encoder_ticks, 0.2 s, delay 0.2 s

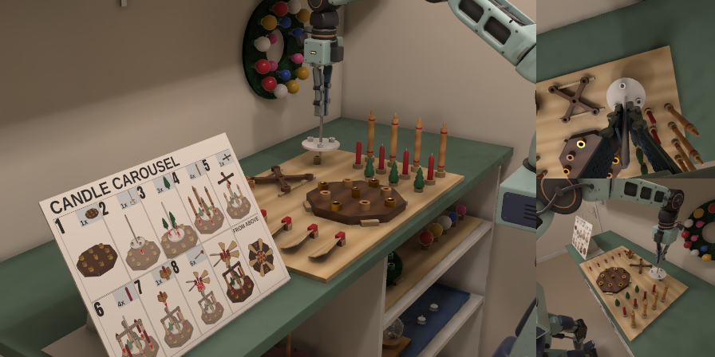R joints 13 53 0 53 0 73 -13, 670 -144 173, 1 1 -100, 0 -100 -1, 6. Torso joints 415. Base. Camera -272 1395 649, 55 -76 -35, -81 -59 0
2196,2653,2050,2651,2052,2884,1902,6,415,0,0,2048

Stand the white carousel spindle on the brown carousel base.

2143,2464,2053,2978,2051,2747,1957,0,415,0,0,2048
